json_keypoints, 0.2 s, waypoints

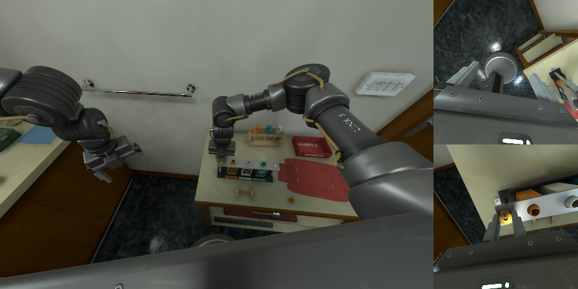R 491 -80 949, 0 0 -100, -23 -97 0, 25. L 401 261 1103, 0 0 -100, 47 -88 0, 110. Camera 125 -10 1540, 61 -8 -79, -13 -99 0
{"right": {"points": [491.4, -80.5, 1068.7, 496.0, -58.4, 948.7, 485.8, -102.4, 948.7]}, "left": {"points": [400.8, 261.0, 1222.8, 431.6, 203.5, 1102.9, 370.1, 318.1, 1102.7]}}

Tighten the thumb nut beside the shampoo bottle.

{"right": {"points": [492.9, -79.4, 1068.9, 503.5, -68.7, 948.7, 480.9, -91.4, 949.0]}, "left": {"points": [401.0, 260.8, 1222.7, 431.7, 203.3, 1102.8, 370.2, 317.8, 1102.7]}}
